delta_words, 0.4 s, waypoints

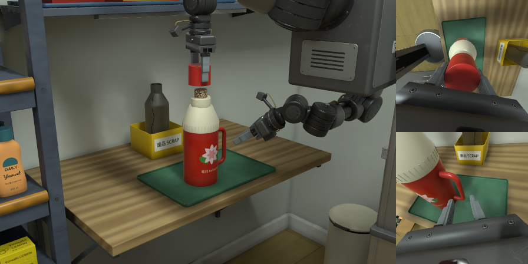R 134 458 1289, -75 57 33, 40 0 92, 36. L 5 244 1243, 0 100 0, -39 0 92, 63. Base. Camera 588, 0 32 95, 100 0 0

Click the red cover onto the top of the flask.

R near 1 L right 4 away 6 tipaway 0 close 9 B500500500
